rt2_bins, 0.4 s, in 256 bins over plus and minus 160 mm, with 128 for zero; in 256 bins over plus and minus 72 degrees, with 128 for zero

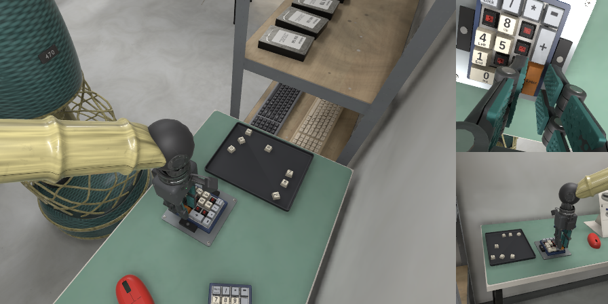R 712 -201 51, 0 0 -100, -10 -99 0, 21. Camera 905 -425 658, -21 55 -81, 92 39 3

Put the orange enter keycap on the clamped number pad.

0 128 128 134 128 128 128 207
